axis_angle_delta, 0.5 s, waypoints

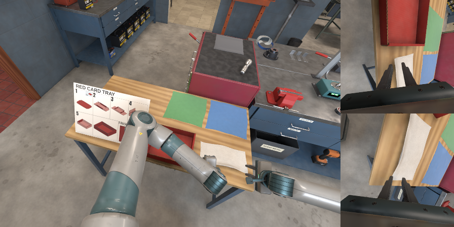R 589 -199 858, 50 4 -87, 85 19 49, 32. L 558 28 854, 60 3 -80, 78 20 59, 32. Base. Camera 181 174 1650, 62 12 -78, 29 -95 8

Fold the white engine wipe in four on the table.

right position: 4.1 1.5 2.2; rotation: -0.31 0.54 0.78 24.2; gripper: 3.7
left position: 0.3 -2.0 1.8; rotation: -0.54 0.22 0.81 21.5; gripper: 3.8
base: 0.0 0.0 0.0
